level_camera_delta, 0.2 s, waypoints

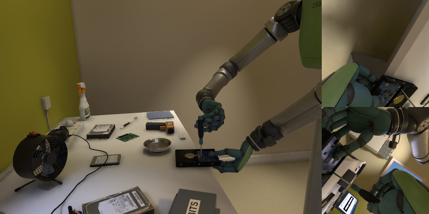R 124 236 678, -65 14 -74, 75 7 -65, 13, tips 15 31 126, 21 59 125, 4 58 124, -12 66 122, -27 70 109. L 166 369 704, -96 6 29, -1 -98 18, 10, tips 16 -30 126, 22 -56 124, 4 -54 121, -12 -53 120, -28 -62 109. Camera 373, -1 24 97, 100 4 0

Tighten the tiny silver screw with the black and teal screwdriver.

R500500500500481500487t502528490i499487495m501489494r500500501l500500500 L500501500500500500490t499478494i499509496m501505497r500500500l500499500
